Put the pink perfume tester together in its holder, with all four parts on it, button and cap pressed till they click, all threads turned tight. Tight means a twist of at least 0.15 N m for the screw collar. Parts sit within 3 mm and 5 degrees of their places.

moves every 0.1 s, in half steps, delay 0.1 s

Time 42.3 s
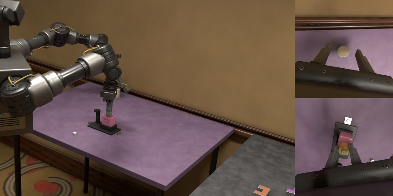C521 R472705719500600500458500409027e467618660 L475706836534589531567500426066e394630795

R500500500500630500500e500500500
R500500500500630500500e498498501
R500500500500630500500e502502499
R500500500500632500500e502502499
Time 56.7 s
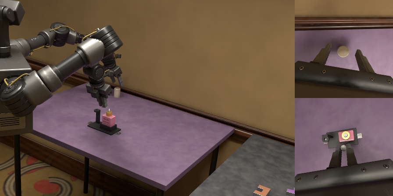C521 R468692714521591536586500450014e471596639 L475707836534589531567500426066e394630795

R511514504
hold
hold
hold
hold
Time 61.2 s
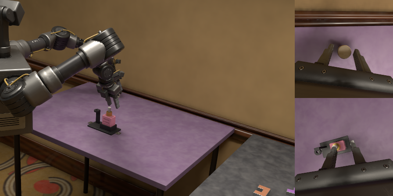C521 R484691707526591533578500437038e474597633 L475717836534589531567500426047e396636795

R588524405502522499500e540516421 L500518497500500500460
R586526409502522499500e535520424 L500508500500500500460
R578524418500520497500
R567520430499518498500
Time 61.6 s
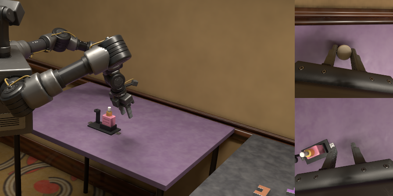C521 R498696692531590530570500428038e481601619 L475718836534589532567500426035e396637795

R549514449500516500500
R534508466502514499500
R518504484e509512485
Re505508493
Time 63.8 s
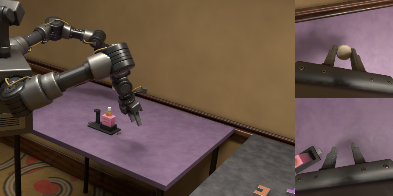C521 R506698684534590528563500422038e484604612 L473697811539589524552501414035e386620797

L487464373498520504500
L488468372498520501500
L487472370498520501500
L487474370498520501500
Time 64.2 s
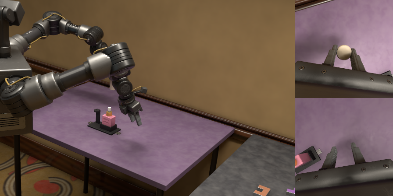C521 R506698684534590528563500422038e484604612 L471689784541590517538500408035e387614795

L486476369498520501500
L486480369500520500500e533466464
L489480369500520500500
L489484369500520500500
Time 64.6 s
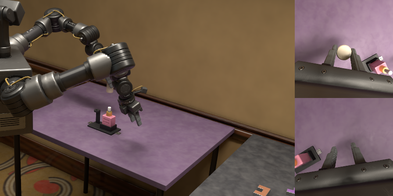C521 R506698684534590528563500422038e484604612 L468685759543589512526501403035e393607788

L486486369499520498500
L487490370499520498500
L488494372499520498500e547474437
L489500382499518498500
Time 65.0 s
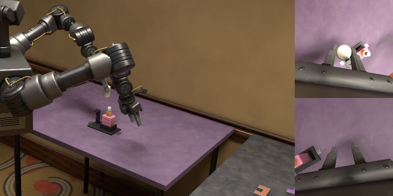C521 R506698684534590528563500422038e484604612 L466683734545589506513500401035e403603778

L489506402500516500500
L493514432500514500500
L496518460499512498500
L496514482499508498500
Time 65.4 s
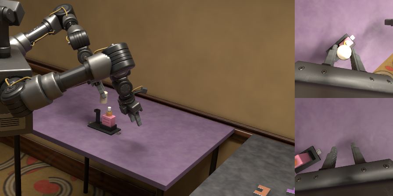C521 R506698684534590528563500422038e484604612 L465685720546589502504501400035e409602770

L498506494
hold
hold
hold
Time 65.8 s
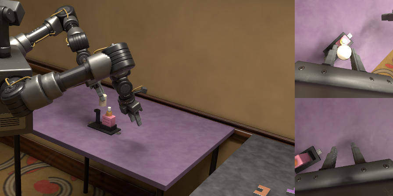C521 R506698684534590528563500422038e484604612 L465686719546589501502500400035e410603770

L517500502
L532500503
L538502500
R500500500 L536508500
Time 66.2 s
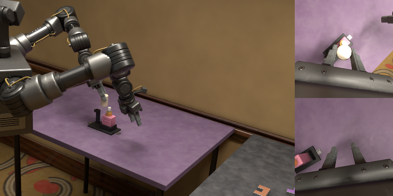C521 R506698684534590528563500422038e484604612 L469686719546589501502500400035e411604769

L526516500
L516520500
L506524501
L502526499
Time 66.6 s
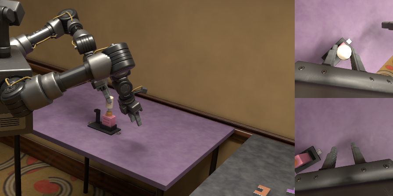C521 R506698684534590528563500422038e484604612 L473689719546589501502500400035e413607768

L500524500
L499520498
L500520500
L500518500
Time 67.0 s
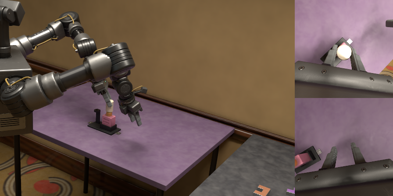C521 R506698684534590528563500422038e484604612 L473693719546589501502500400035e415610769

L500512500
hold
hold
hold
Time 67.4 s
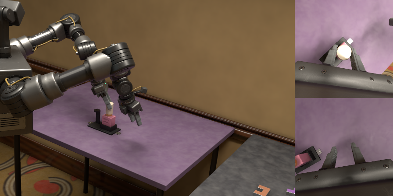C521 R506698684534590528563500422038e484604612 L473695719546589501502500400035e415612769

L498508501
L500516500
L500524500e506510498
L500524500
L500524500
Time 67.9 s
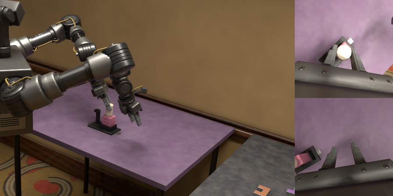C521 R506698684534590528563500422038e484604612 L473699719546589501502500400035e416613769

L498526501
L498528501
hold
hold
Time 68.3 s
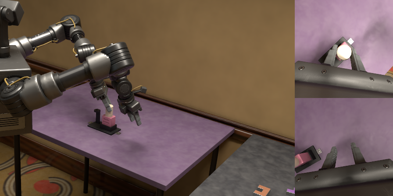C521 R505697684534590528563500422038e484604612 L473699719548588501502500400035e416614769

hold
L498516501
L498506501500500503515
L498502501
L498502501500500503500
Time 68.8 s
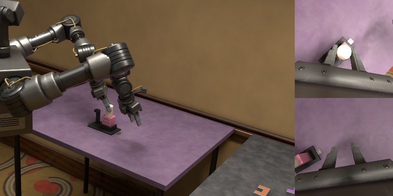C521 R506698684534590528563500422038e484604612 L473699719547588501502500400035e416613769

hold
hold
hold
hold
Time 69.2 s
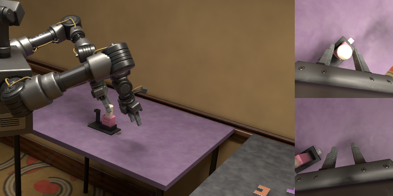C521 R506698684534590528563500422038e484604612 L473699719546589501502500400050e416613769

L500480500
L499458498500500500540
L493432501500500500540
L481420502500500500540
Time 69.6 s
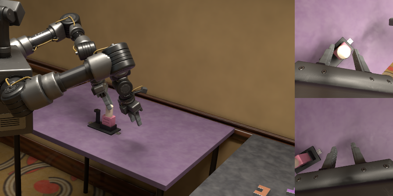C521 R506698684534590528563500422038e484604612 L473692719546589501502500400057e414609769

L459420506500500500540
L436430512500500500539e448440518
L416448515e443446524
L408462516e441454526
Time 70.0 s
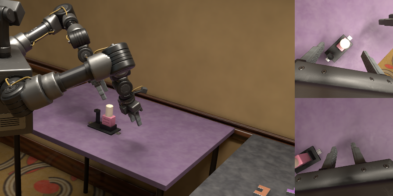C521 R506698684534590528563500422038e484604612 L460678721547588501502500400110e405598772

L414474514
L426480512
L446484509
L464486506
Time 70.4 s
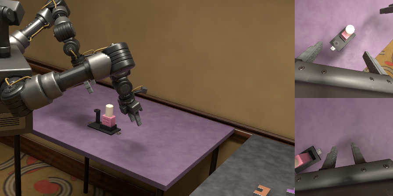C521 R506698684534590528563500422038e484604612 L448674723547588501502500400110e396592776

L481492502
hold
L500500500
hold
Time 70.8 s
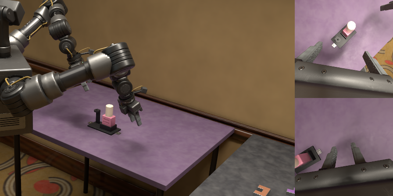C521 R506698684534590528563500422038e484604612 L446673724547588501502500400110e394591776

hold
hold
hold
hold
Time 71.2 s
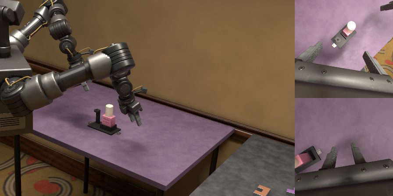C521 R506698684534590528563500422038e484604612 L446673724547589501502500400110e394591776

hold
hold
hold
hold
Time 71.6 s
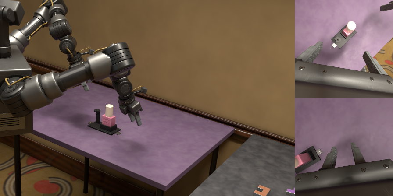C521 R506698684534590528563500422038e484604612 L446673724547589501502500400110e394591776

done
